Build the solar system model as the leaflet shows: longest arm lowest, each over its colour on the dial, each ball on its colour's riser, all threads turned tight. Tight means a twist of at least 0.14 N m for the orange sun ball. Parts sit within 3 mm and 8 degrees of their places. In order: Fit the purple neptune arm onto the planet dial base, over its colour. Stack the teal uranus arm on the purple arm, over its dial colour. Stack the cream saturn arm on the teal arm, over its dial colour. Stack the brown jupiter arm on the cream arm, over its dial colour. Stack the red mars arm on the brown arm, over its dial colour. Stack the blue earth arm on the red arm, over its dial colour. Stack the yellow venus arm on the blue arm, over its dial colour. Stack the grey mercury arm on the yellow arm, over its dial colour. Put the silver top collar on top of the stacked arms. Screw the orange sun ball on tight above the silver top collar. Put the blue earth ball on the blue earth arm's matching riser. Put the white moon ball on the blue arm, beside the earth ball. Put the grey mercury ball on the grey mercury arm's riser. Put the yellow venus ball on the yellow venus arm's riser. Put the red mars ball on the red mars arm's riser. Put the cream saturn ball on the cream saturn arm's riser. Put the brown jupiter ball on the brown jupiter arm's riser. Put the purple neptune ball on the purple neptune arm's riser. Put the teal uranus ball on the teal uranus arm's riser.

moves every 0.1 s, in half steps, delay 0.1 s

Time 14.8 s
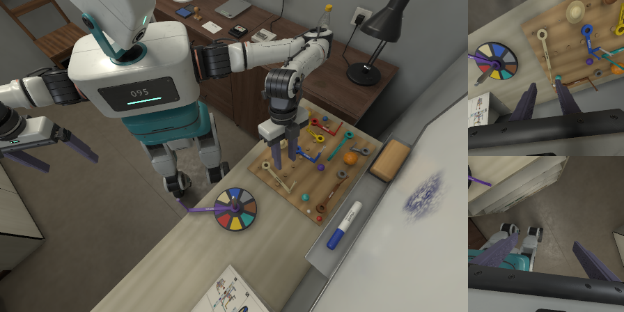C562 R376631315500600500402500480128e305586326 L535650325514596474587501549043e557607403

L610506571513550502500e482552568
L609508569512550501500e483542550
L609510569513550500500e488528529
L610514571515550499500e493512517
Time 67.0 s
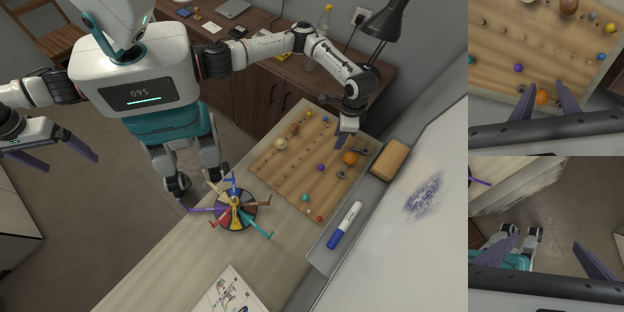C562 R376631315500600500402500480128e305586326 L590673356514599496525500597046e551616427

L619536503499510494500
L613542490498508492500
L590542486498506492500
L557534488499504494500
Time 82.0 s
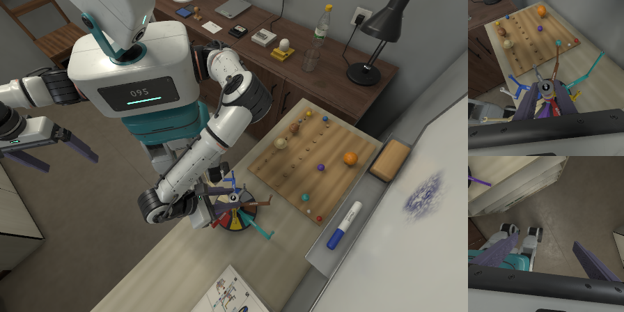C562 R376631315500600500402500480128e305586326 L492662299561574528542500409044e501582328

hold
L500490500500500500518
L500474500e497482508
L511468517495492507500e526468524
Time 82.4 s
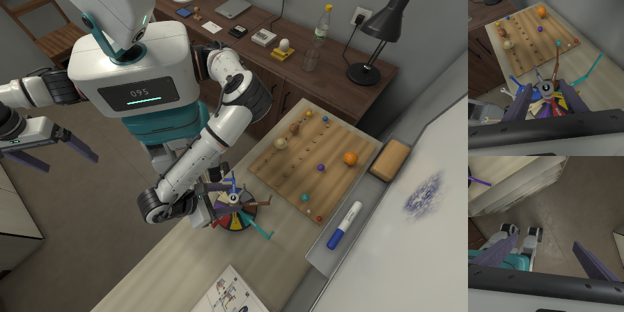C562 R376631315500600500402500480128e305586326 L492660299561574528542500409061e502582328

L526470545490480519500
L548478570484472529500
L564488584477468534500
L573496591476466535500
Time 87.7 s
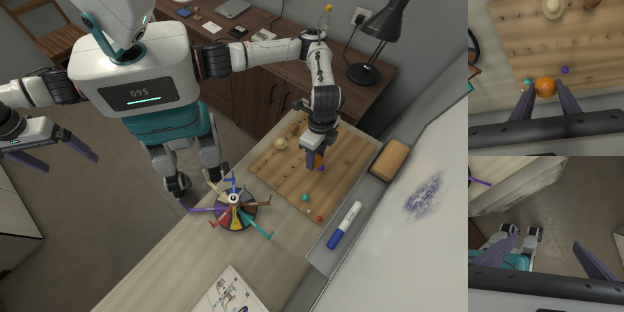C562 R376631315500600500402500480128e305586326 L556661328517598486565500576046e556612409

L383470446501458502500e495430387
L385472445500460504500e481428386
L384472443499464503500e468434383
L383476442499468503500e457442385
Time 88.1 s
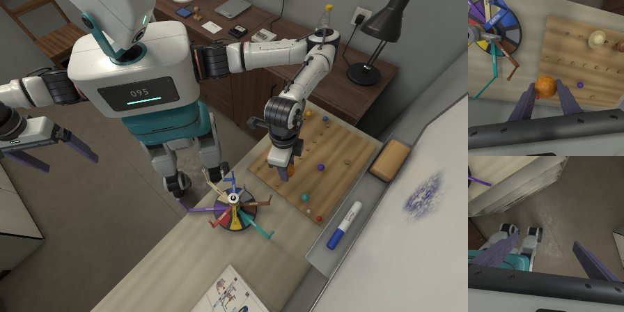C562 R376631315500600500402500480128e305586326 L531654316521598493535500594046e555597385

L385482441499472503500e445450387
L390488441499478503500e436458396
L404496447499482503500e438470413
L433506463499488503500
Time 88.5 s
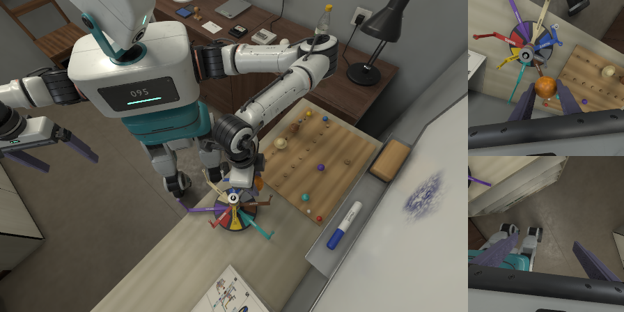C562 R376631315500600500402500480128e305586326 L506650303521598497515499599046e543585360

L461512478
L484508491498498501500
hold
hold
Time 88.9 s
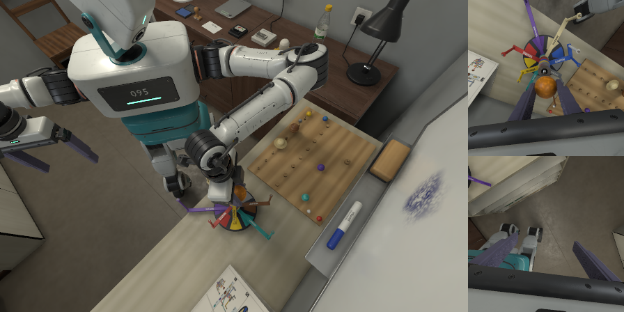C562 R376631315500600500402500480128e305586326 L496651298521598498508500600046e536584351

hold
L493502499
L485506501
L481508503
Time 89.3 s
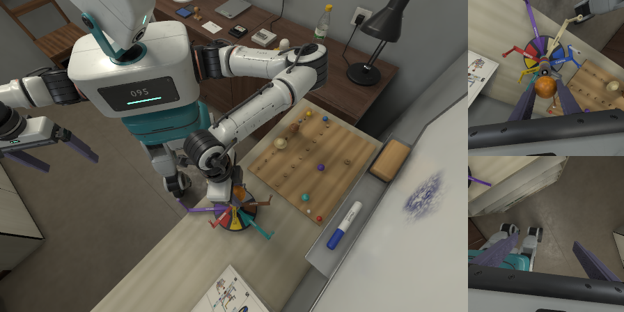C562 R376631315500600500402500480128e305586326 L495652298521598498508500600046e536584350

L483508502
L489508501501502502500
L496510500
L500510500
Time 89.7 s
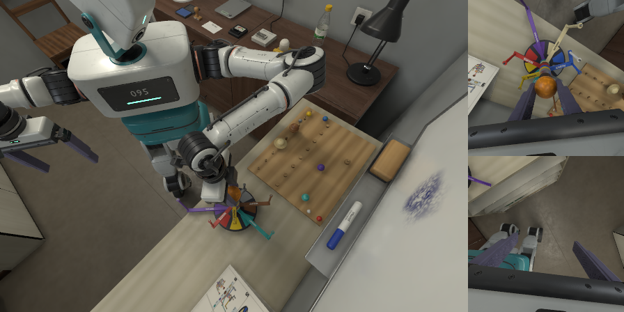C562 R376631315500600500402500480128e305586326 L492653298520598498509500600046e535584348

L502510499
L500506500
hold
L500500500
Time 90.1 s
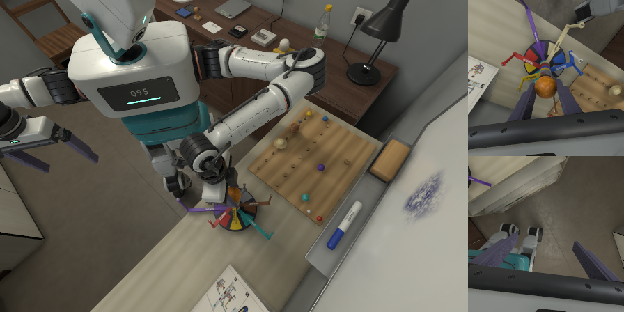C562 R376631315500600500402500480128e305586326 L492655298520598498509500600046e535585348

hold
L500500500500506500500
L500500500500536500500
L501500497502568499500e517504518
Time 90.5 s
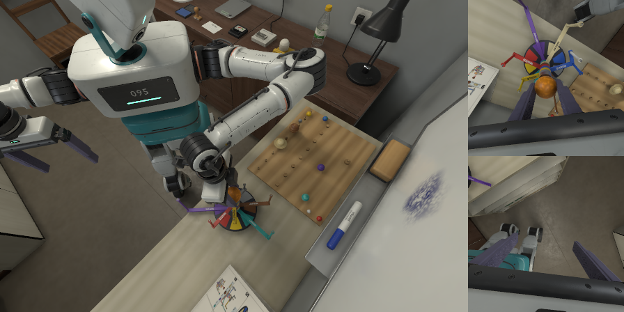C562 R376631315500600500402500480128e305586326 L492655298520598497515500599046e535585349

L501502497502580499500
L499502498500582500500
L500502500502584499500
L500502500502586499500e525512530
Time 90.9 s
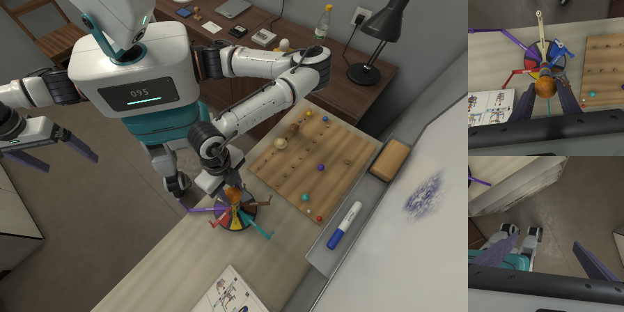C562 R376631315500600500402500480128e305586326 L492655298516598487563500578046e540587353

L500502500502584499500
L500502500502584499500
L500502500500584500500
L500502500500584500500
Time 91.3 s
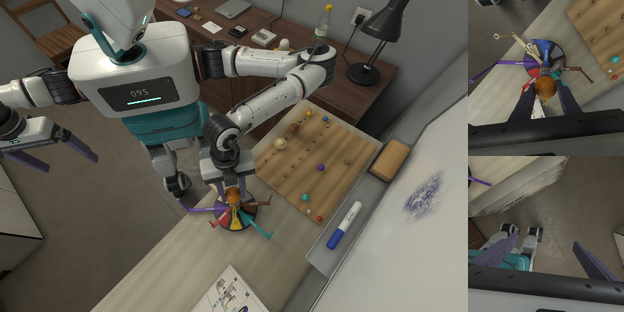C562 R376631315500600500402500480128e305586326 L491655298503598479599500515046e546591360

L500502500502584499500e516514521
L501502502500584500500
L501502502500584500500
L501502502500584500500
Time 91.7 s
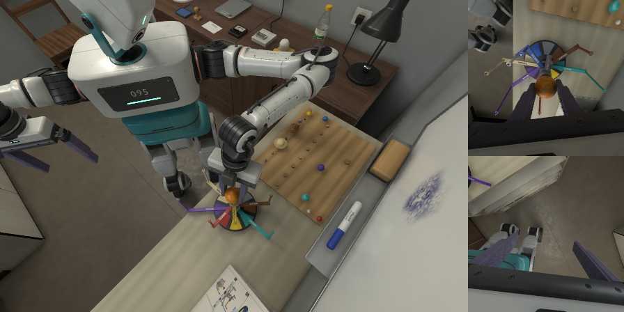C562 R376631315500600500402500480128e305586326 L491655298490598482588500452046e549595364

L501502502499584498500e501508497
L503502501499584498500
L503502501500584500500
L503502501500584500500
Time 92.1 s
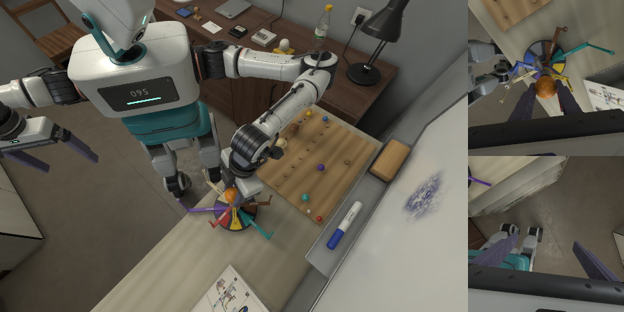C562 R376631315500600500402500480128e305586326 L490655298481598490548500412046e549598363

L504502503499584498500e487500475
L505502502499584498500
L504502500499584498500
L504502500499584498500
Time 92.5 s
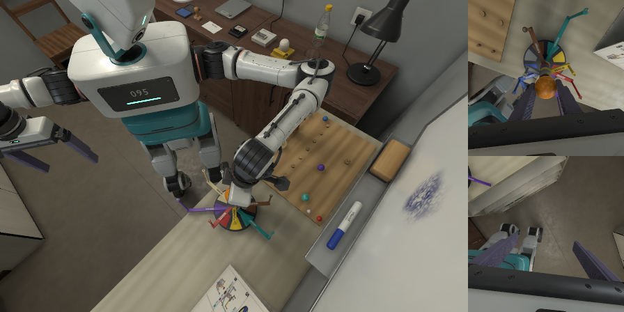C562 R376631315500600500402500480128e305586326 L490655299479598505478500403046e546599358

L504502500500584500500e480498470
L504502500500584500500
L504502500499584498500
L504502500497584499500
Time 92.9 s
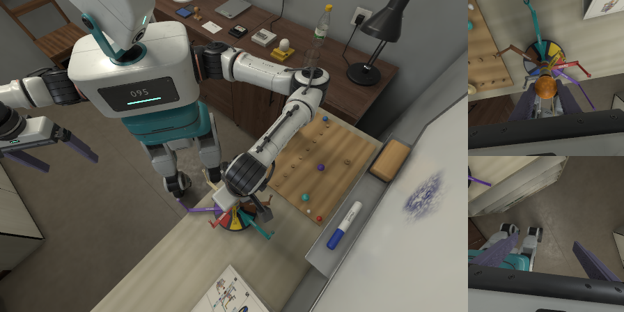C562 R376631315500600500402500480128e305586326 L491655299485598515429500430046e542600351

L506502499498584501500e481498476
L505502497498584501500
L504502498498584501500
L504502498498586501500e485496485
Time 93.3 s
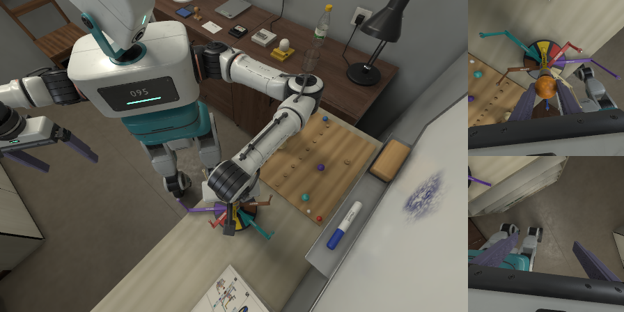C562 R376631315500600500402500480128e305586326 L491655299499598521400500495046e537600345

L504502498498586501500e489486492
L503502496498578501500e491480496
L503502496500548500500
hold
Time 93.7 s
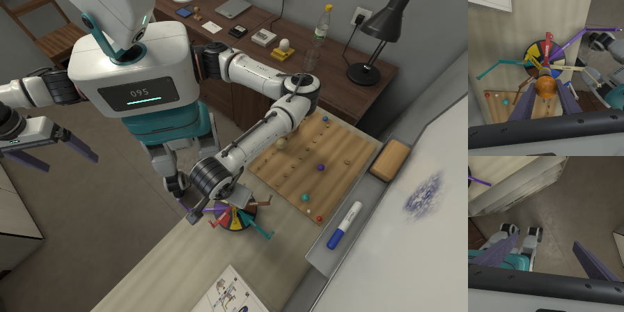C562 R376631315500600500402500480128e305586326 L492655299511598518415500552046e534597343

hold
hold
L501502497498500501510
hold
hold
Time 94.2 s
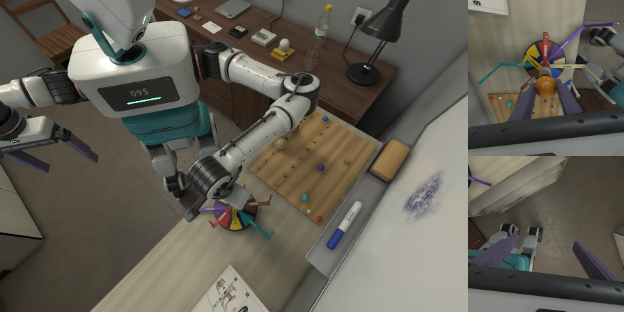C562 R376631315500600500402500480128e305586326 L492655299512598517416500555046e534597343

hold
L498500501500484500500
L499498503500460500500
L499498503498434501500e511496512
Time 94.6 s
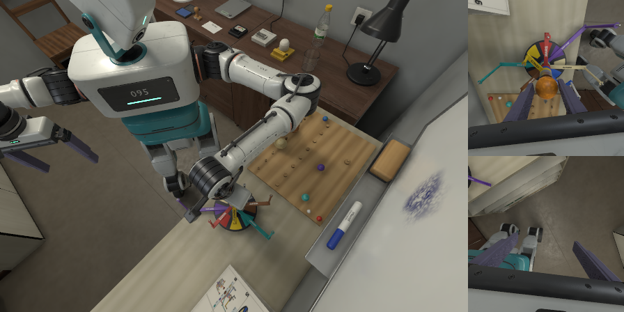C562 R376631315500600500402500480128e305586326 L492656299511598518414500551056e534597343

L498500501496414502500
L498500501496404502500
L497500499496400500500e520494526
L497498499497400499500
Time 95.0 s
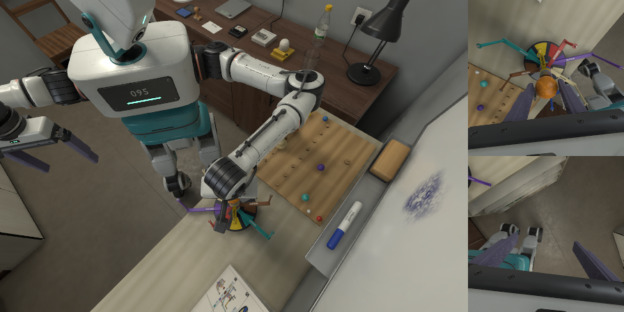C562 R376631315500600500402500480128e305586326 L491656299498598519400500492056e538597346

L499498498497402499500
L499500498496402497500
L501500497498400496500e519490531
L499500498498400496500
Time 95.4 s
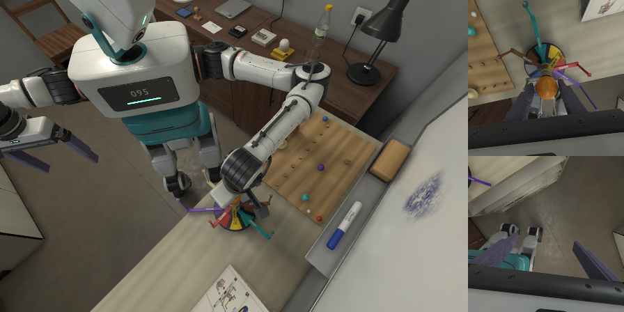C562 R376631315500600500402500480128e305586326 L491655299488599510433500425056e543597353

L500500500498400496500
L502500499501400497500e512492523
L502498499501400497500
L499498498501400497500e501482511
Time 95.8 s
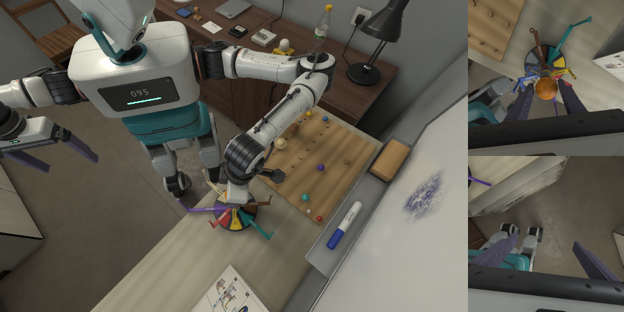C562 R376631315500600500402500480128e305586326 L491655299487599500495499400056e546594359

L500500500503400496500
L500500500504400498500
L500500500504400498500e492482497
L502500499504400498500
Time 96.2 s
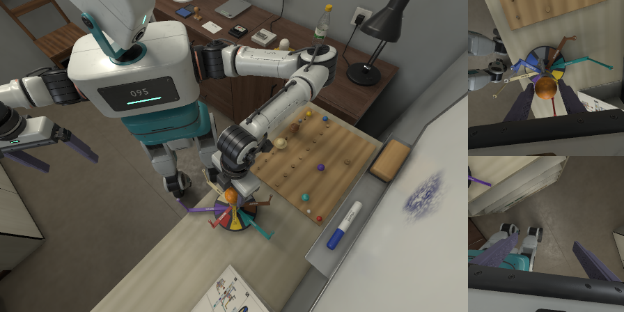C562 R376631315500600500402500480128e305586326 L491655298492599493565500424056e546591360

L500498500504400498500
L500500500504400500500e487480489
L500500500503400501500
L503500501503400501500
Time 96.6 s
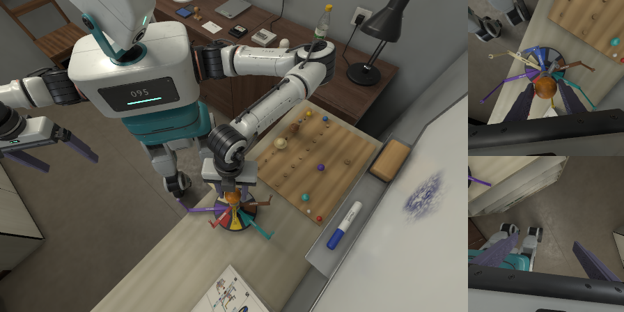C562 R376631315500600500402500480128e305586326 L491655298500600492600500501056e543587358

L501500502504402503500e486484491
L500500500504400503500
L500500500504400503500
L500500500502400504500e492486497
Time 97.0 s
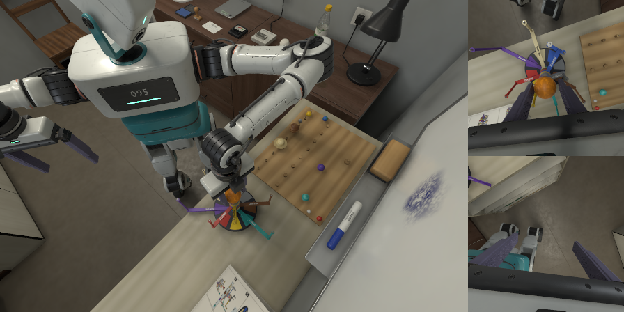C562 R376631315500600500402500480128e305586326 L491655298504600497571500570056e540583356

L500500500500400504500
L498500501500402504500
L500500500500402504500e496486505
L500500500499408503500
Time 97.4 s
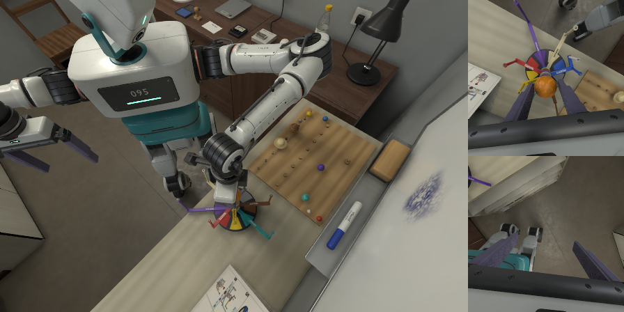C562 R376631315500600500402500480128e305586326 L491655299502600500503500600056e539581356

L500498500498424501500
L498500501499450503497
L500500500501478502500
hold
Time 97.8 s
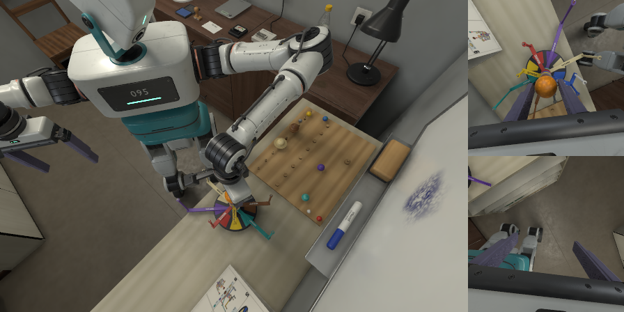C562 R376631315500600500402500480128e305586326 L491655299500600500449500586056e538579357

L500500500
L500500500499500498497
hold
L500500500500502500497
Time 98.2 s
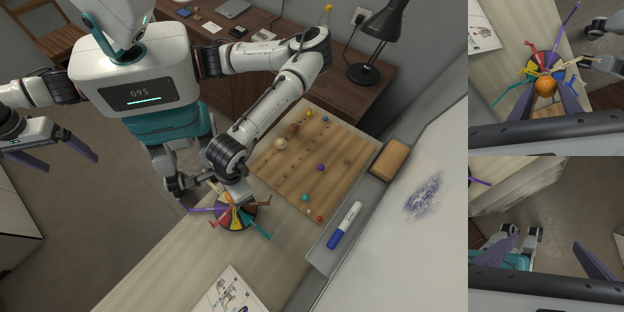C562 R376631315500600500402500480128e305586326 L491655299500600500447500585050e538579356

hold
L500500500500524500500
L500500500500568500497e504508500
L500500500501600502500
